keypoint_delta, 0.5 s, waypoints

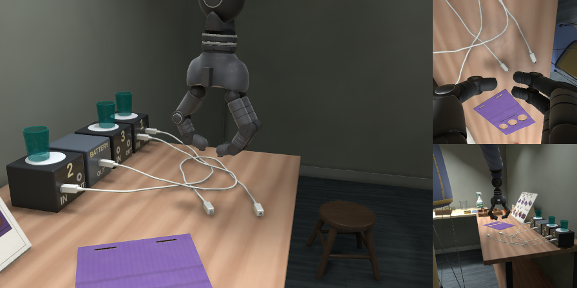R 0 246 704, -3 100 -5, 91 1 -42, 26, tips 0 -25 158, 15 23 160, -15 23 160. Camera 365, 1 31 95, 100 -2 0

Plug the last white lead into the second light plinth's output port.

R582567502503501472519500528i500501500m500500500
